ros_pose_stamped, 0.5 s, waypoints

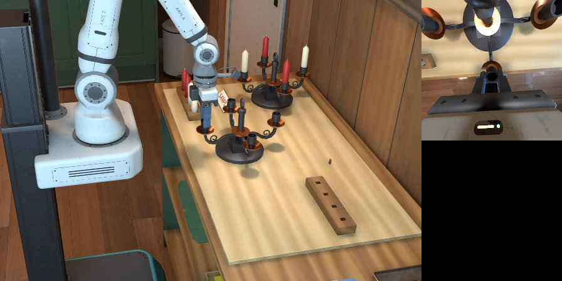R 364 -48 134, 2 0 -100, 0 -100 0, 26. Base. Camera -6 -1535 998, 22 83 -52, 97 -24 3
pose: {position: {x: 0.3635, y: -0.0483, z: 0.1345}, orientation: {x: 1.000, y: 0.001, z: 0.008, w: 0.001}}
gripper: {position: 0.0260}
base: {forward: 0.0000, left: 0.0000, turn_left: 0.000}

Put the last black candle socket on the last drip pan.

pose: {position: {x: 0.3636, y: -0.0483, z: 0.1339}, orientation: {x: 1.000, y: 0.001, z: 0.008, w: 0.001}}
gripper: {position: 0.0369}
